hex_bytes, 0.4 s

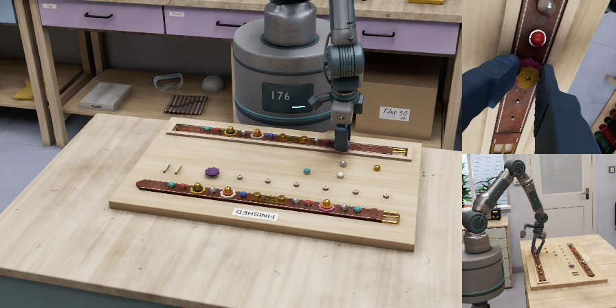R 257 839 1462, 7 96 27, 26 -28 93, 22. Camera 888, -2 51 86, 100 3 0

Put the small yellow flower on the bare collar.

8048128047FE7FC81D950
